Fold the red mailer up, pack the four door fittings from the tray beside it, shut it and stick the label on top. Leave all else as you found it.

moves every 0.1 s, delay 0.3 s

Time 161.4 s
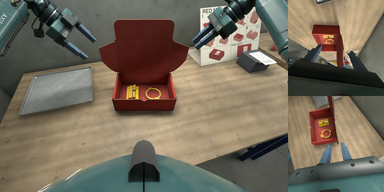C547 R550562380439579507501491600030e593545306 L450564377561579506507487599089e403545306 E500548

hold
L501500500
hold
hold
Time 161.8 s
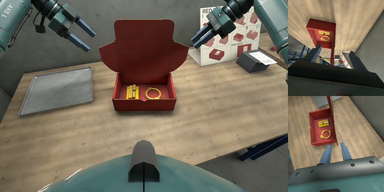C547 R549562381439579507501491600030e592545307 L449562382562578506501491600089e405543308 E500548

hold
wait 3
R496505502500500500490 L505505502500500500460
R493511503 L511511503500500500460
R491514503 L514514504500500500460
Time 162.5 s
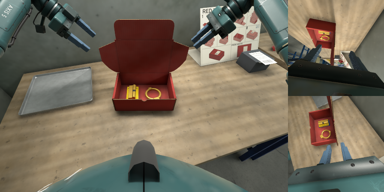C547 R549562381439579507501491600030e592545306 L450562382562578507501491600089e405543308 E500548

R492514503 L514514503500500500460
R491514503e498504499 L513514503500500500460
R492513503 L512513503499500500460
R496507502 L508508502500500500466
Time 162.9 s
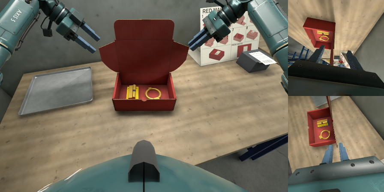C547 R546567382439579507501491600020e590547307 L455567383562578507501491600063e408546308 E500548

L503502501
R500500500 L500499500500500500500
hold
hold
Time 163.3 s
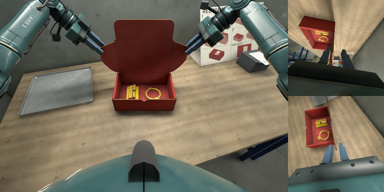C547 R544571383439579507501491600020e589548307 L458571384562578506501491600027e409547309 E500548

hold
R499500496500508501496 L500500497500493499496
R499500492500516502500 L501500493500485499500
R499499489500518502500 L501500490500482499500
R498499490500518502496 L502500490500482500496
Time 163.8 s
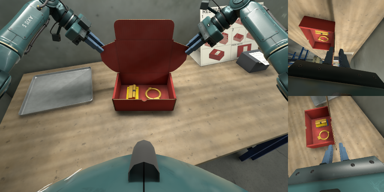C547 R544571383439578508502491600020e591550306 L458571384562578507500491600020e408548308 E500548

R497500490500518502500 L502500491500482500500
R497500490500518503497 L502500491499483499497
R496499490500518503500 L503500491499483499500
R495500491500518502497 L504500492499482499497
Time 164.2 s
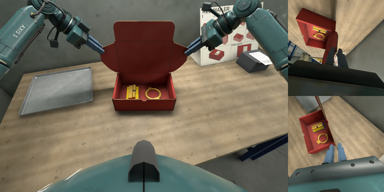C547 R543571379441577525529491595013e601556298 L459571380558578523474491596012e398553301 E500548

R494501490499518502500 L505500492499482499500
R495502491499518502497 L504501492499482499500
R494502491499518502500 L504501492499482499500
R495502493500519502500 L504501492499482499497
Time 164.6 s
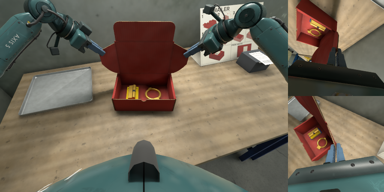C547 R541570375447575541554492584005e607559292 L460571376552578536451493587004e393555297 E500548

R495502494500519501500 L505501493498482500500
R494502494501519501500e500500500 L505501494498482500500
R493503494501519501506 L505502494498482500506
R493503494501519502500 L506502494498482501500
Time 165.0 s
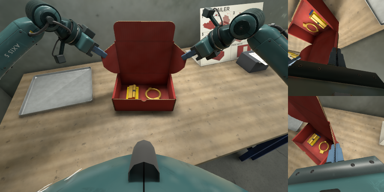C547 R539571370457573553574495567002e608560290 L463571372542578547430495571002e392556295 E500548

R493503494501519502500 L506502494497481501500
R493503494501518502500 L507502494498482500500
R492504494502518502500 L507502494499482499500
R492505494503518502500 L508503494500482499500
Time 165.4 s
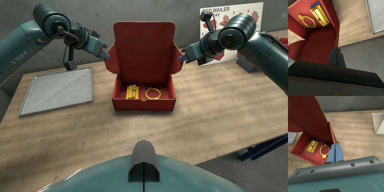C547 R535571368472571564590496544002e606562291 L465571369529578555414496551003e394556297 E500548

R491505495504518502500 L508503495501482498500
R491506495504518503500 L508503495501482498500
R491506495504518503500 L509503496501483498500
R492507494505517502500 L509504495502483497500
